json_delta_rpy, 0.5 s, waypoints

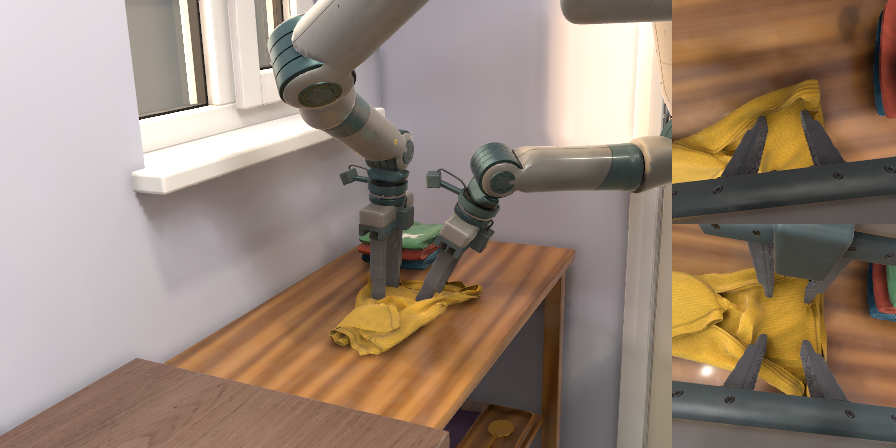R 394 -145 800, 47 -5 -88, 0 -100 6, 50. L 482 -143 797, 9 -6 -99, 0 -100 6, 49. Base. Camera -99 1024 1285, 48 -83 -27, -87 -49 -5

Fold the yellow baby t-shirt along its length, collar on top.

{"right": {"position": {"x": 0.0, "y": -14.1, "z": -2.1}, "rotation": {"roll": 0.9, "pitch": 0.1, "yaw": 0.0}, "grip": 0.51}, "left": {"position": {"x": 0.5, "y": -13.2, "z": -1.2}, "rotation": {"roll": 0.8, "pitch": 0.2, "yaw": 0.0}, "grip": 0.52}, "base": {"forward": 0.1, "left": -0.1, "turn_left": 0.0}}
